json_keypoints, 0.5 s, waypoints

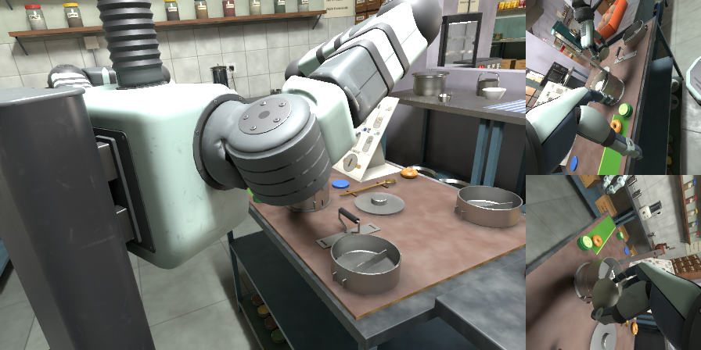R 478 21 957, 17 -15 -97, 65 76 0, 35, tips 13 6 105, 13 70 105, 6 37 53, -8 36 47. L 438 309 967, 0 -2 -100, -38 93 -1, 81, tips 13 11 103, 20 -86 105, 5 -90 105, -8 -34 55. Base. Camera -219 -424 1268, 71 59 -37, 61 -79 -9
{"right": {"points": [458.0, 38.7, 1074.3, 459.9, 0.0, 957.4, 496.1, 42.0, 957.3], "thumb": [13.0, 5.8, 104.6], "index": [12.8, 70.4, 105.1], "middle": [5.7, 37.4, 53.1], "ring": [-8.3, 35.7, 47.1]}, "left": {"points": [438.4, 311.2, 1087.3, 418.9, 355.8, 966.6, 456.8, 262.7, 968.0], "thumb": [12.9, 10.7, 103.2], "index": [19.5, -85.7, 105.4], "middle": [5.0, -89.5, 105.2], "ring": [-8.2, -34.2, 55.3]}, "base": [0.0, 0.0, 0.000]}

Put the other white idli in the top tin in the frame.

{"right": {"points": [523.3, 108.4, 1043.2, 533.3, 76.8, 926.1, 556.7, 109.9, 926.2], "thumb": [13.7, 21.2, 103.6], "index": [13.9, 55.9, 103.5], "middle": [5.7, 37.5, 53.1], "ring": [-8.2, 35.2, 47.5]}, "left": {"points": [438.7, 310.9, 1087.0, 419.0, 355.6, 966.4, 457.0, 262.4, 967.6], "thumb": [13.4, 11.1, 103.0], "index": [19.8, -89.1, 104.0], "ring": [-8.2, -34.2, 55.4]}}
